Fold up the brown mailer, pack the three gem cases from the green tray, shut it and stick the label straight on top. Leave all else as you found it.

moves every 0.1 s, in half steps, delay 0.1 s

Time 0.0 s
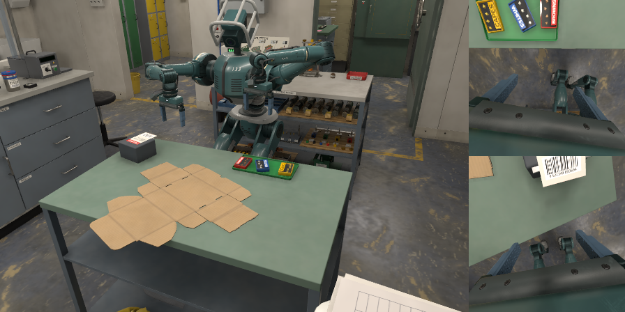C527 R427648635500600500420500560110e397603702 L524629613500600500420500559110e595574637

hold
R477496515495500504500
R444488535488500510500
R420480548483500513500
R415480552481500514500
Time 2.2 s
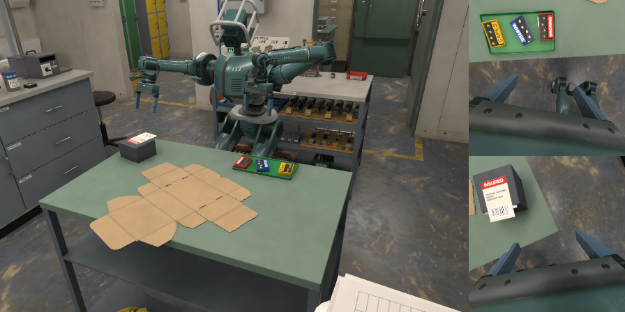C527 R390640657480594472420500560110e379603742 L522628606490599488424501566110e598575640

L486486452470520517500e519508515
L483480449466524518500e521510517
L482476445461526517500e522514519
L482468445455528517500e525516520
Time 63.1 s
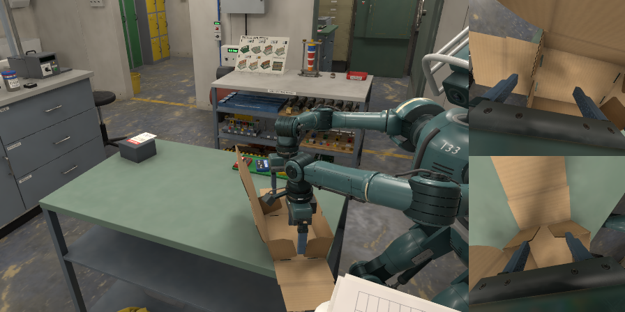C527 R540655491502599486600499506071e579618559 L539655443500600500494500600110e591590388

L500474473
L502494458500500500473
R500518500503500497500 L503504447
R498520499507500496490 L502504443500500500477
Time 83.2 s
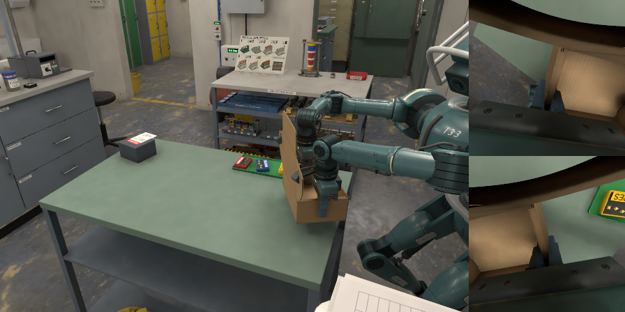C527 R560656522501600500493500600008e596612586 L563656469500600501493499600009e612589412

B474464500
B474464500
B476466500
B478468500
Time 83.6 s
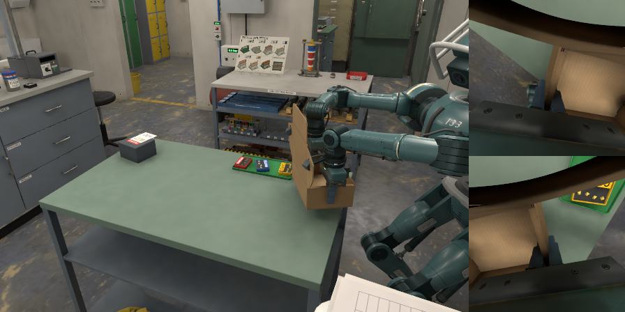C527 R571656538501600500493500600008e606612603 L574656486500600501493499600009e622589429

L499502498499500498500 B479471500
B481474500
B484478500
B487482500
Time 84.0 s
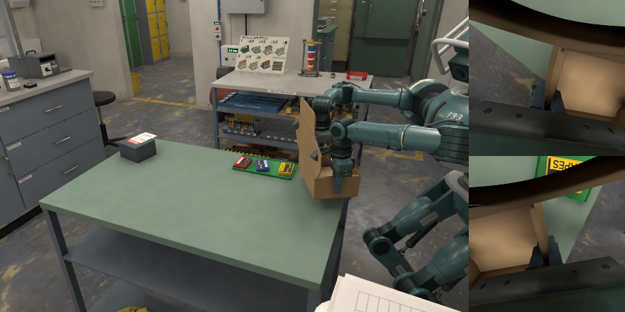C527 R577656549501600500493500600008e612612613 L580656497499600501493499600009e628590439

B490486500
B493490500
B497495500
B500498500
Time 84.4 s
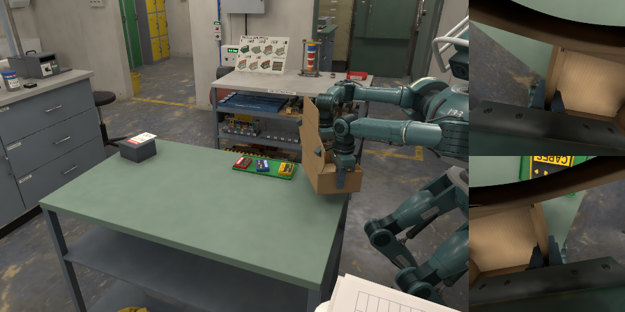C527 R581656555501600500493500600008e617612620 L584656503500600501493499600009e633590446

B501496499
B501492499
B501488498
B502484498
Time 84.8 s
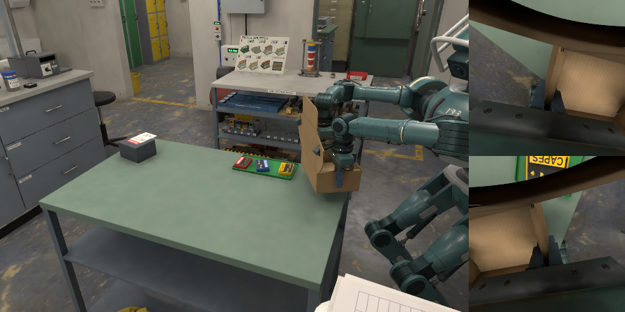C527 R580656559501600500494500600008e616612623 L583656506500600501493499600009e632590450

B502480498
B503477497
B503474497
B503471497
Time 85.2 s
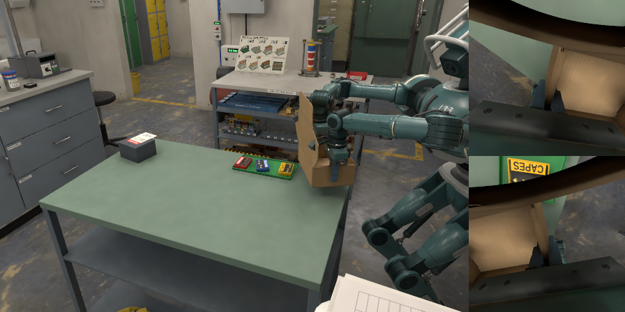C527 R579656570501600500495500600008e615612634 L581656517500600501494499600009e629590460

B504469496
B504467496
B504465496
B504464495
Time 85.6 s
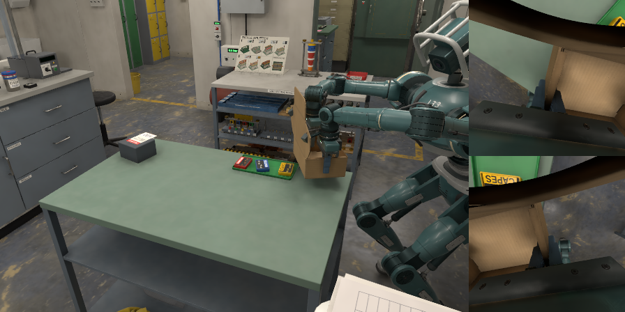C527 R576656583501600500496500600008e614612645 L578656531500600501495499600009e626590471

B505463495
B505463496
B505463496
B504463495
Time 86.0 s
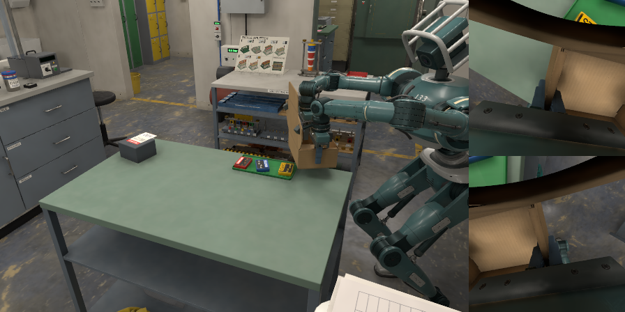C527 R574656602501600500497500600008e612612663 L575656549500600501496499600009e622590489

B504464495
B504465496
B504466496
B504468496
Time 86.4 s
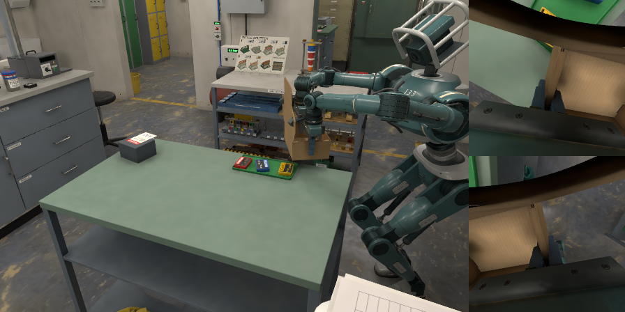C527 R572656621501600500499500600008e611612684 L572656569500600501498499600009e618590510

B504471496
B504474497
B503477497
B502480498
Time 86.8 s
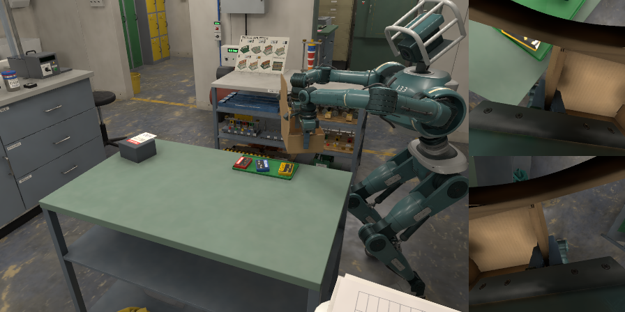C527 R570656635501600500500500600008e610612697 L570656582500600501499499600009e615590523

B502483498
B502487498
B501491499
B500495500
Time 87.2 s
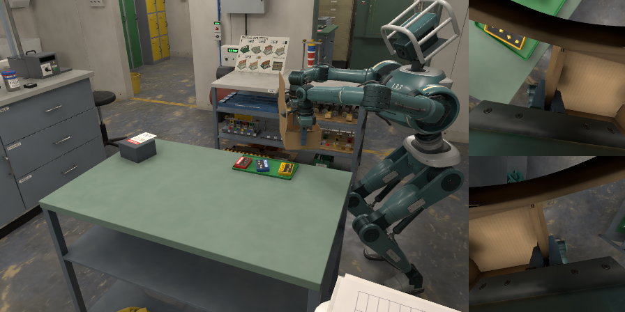C527 R569656641501600500500500600008e609612702 L569656588500600501500499600009e614590528

B501498500
B506497500
B513492501
B521486502
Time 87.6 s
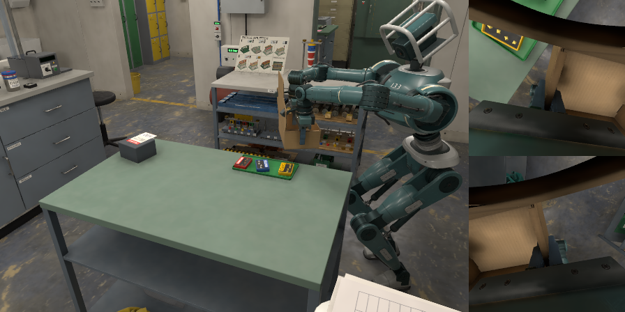C527 R567656643501600500500500600008e607612705 L566656590499600501499499600009e611590531

B529481503
B535477504
B541473505
B546470505
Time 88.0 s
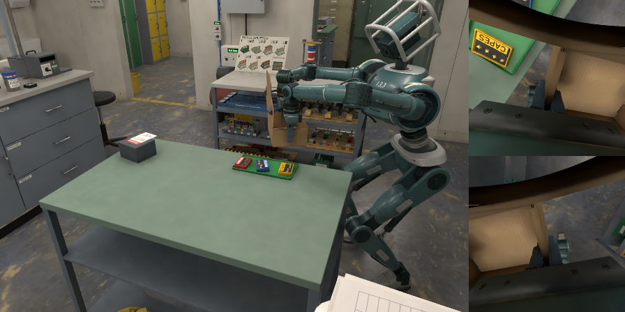C527 R552656651501600500499500600008e591612714 L552656598500600501498499600009e597590540

B549468505
B552466506
B554465506
B555465506
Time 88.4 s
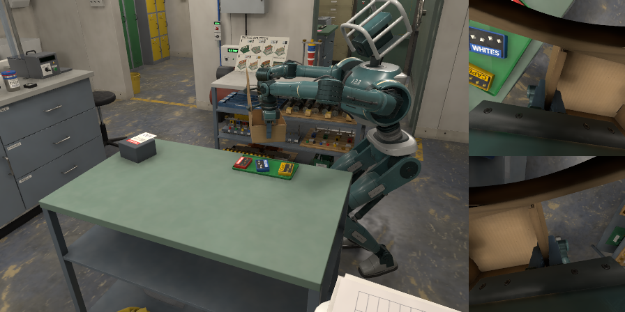C527 R528656664501600500497500600008e566612727 L529656611500600501496499600009e576590553

B555465506
B554465506
B551467505
B547469505
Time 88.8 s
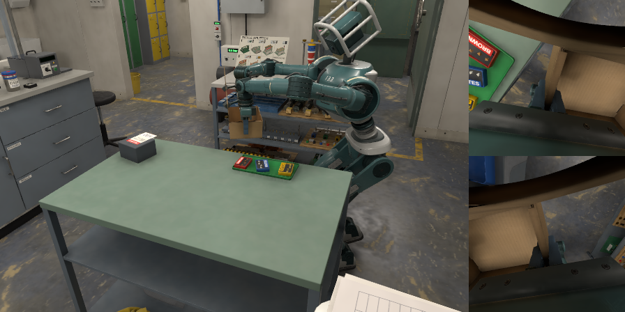C527 R503656676501600500495500600008e540612740 L505657623500600501495499600009e553590566

B543472505
B537476504
B531480503
B525484503
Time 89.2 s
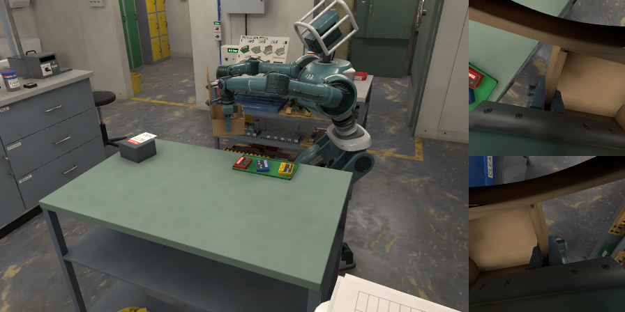C527 R485656684501600500494500600008e521612749 L488657632500600501493499600009e536590575

B518489502
B510494501
B503497502
B503496507
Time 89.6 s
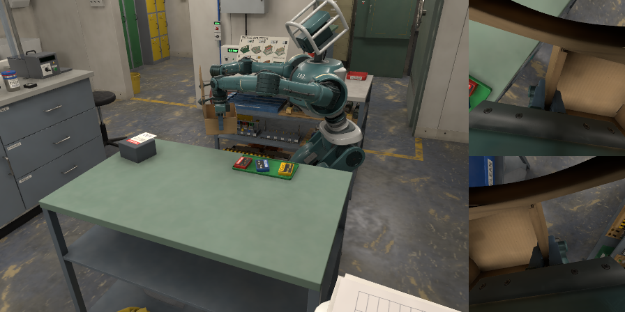C527 R479656687501600500494500600008e515612751 L482657634500600501493499600009e531590578

B507492516
B513487526
R498500501 B517482536
B521478545
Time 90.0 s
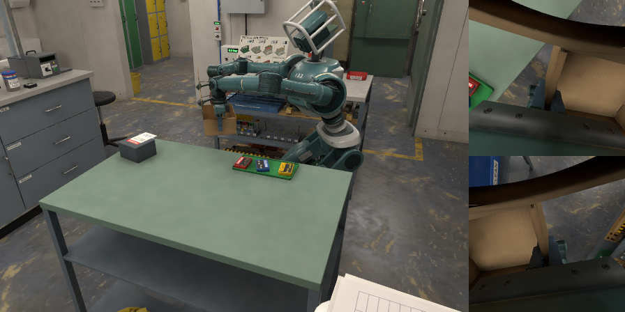C527 R473656682501600500486500599008e504612749 L480656630499600501485499599009e533590577

B525475552
B529472558
B532470564
B533468568
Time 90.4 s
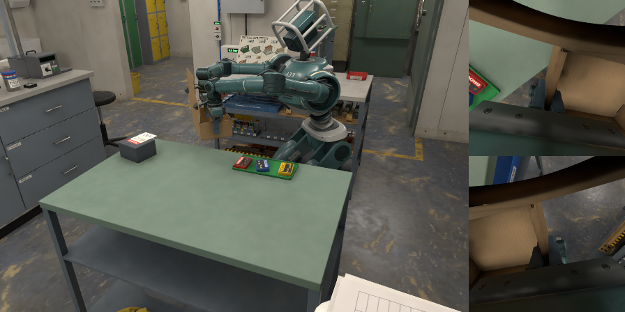C527 R460656669501600500469500595008e478612741 L476656619499600501468499595009e537590576

B534467571
B536467573
B536466573
B535467571
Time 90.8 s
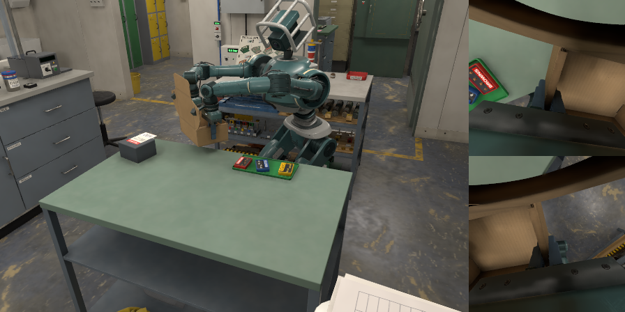C527 R446656650501600501448500586008e448612723 L473657604499600501448499585009e542590577

B534468569
B532469566
B529471561
B526475554
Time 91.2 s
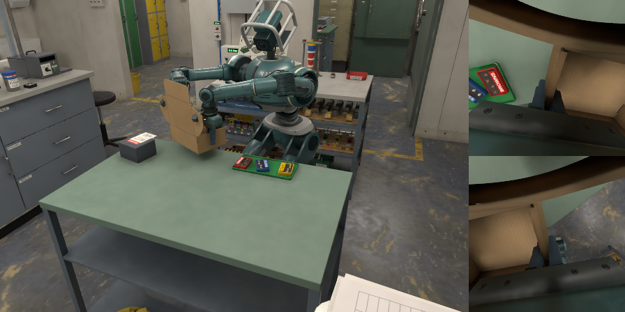C527 R438656630501600501432500573008e425612702 L473656591499600500432499573009e547590578

B523478547
B519481540
B514485531
B510490521
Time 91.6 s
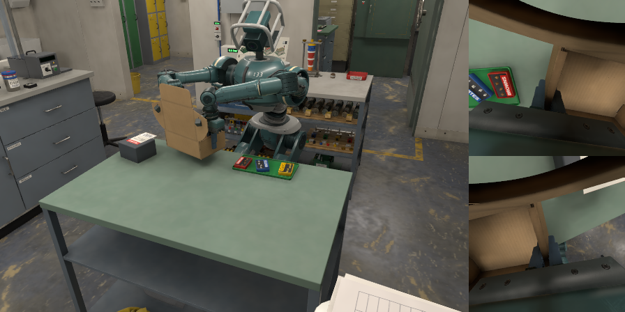C527 R435656617501600501423500564008e413612687 L475657583499600500423499564009e549590579

B505494511
hold
hold
hold
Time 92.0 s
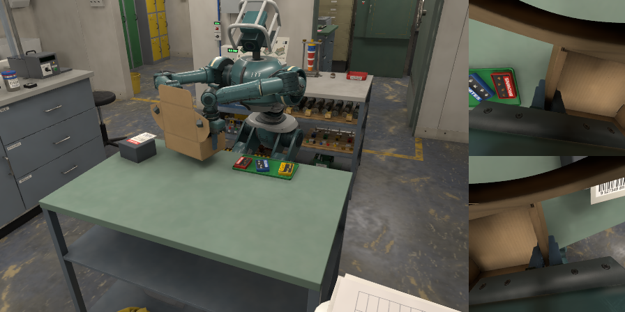C527 R434656615501600501422500563008e411612685 L475656582499600500422499562009e550590579

hold
hold
R505518494500500500500 L503518495500500500500
R509534489 L505536490
R511542487498500501500 L507544488
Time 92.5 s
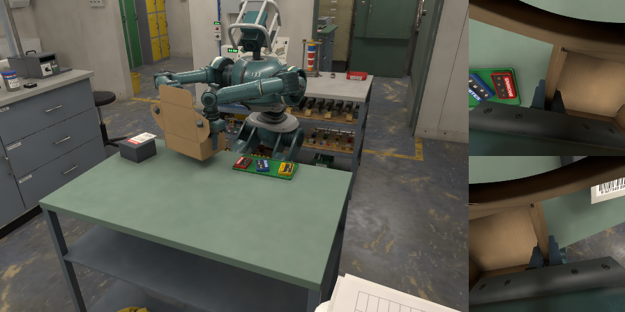C527 R435659614500600501422500563008e412613684 L476659581499600500422499562009e550592579

R511538488498498501500 L505542490
R508534491 L503536495
R505528496498498501500 L499530498
R502514499 L496516501
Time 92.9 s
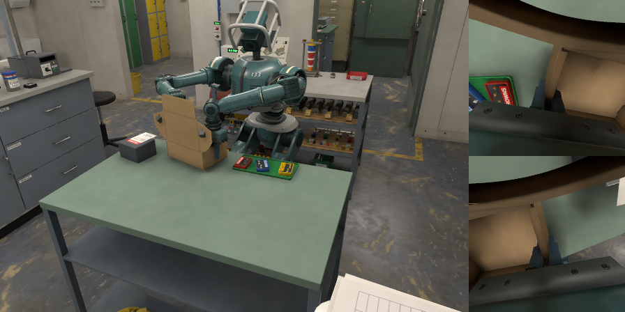C527 R436667612500600501422499563008e413617682 L477668579499600500422499562009e550596577

hold
R502502499
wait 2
R502502499 L498504501
R499502498500498500515 L498504499502500499515
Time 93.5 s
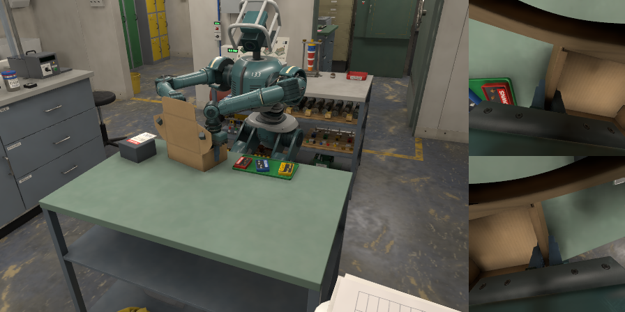C527 R436668612500600500422499563008e412617683 L477668579499600500422499562009e550596577

hold
R498502501
hold
R498492501 L499492498
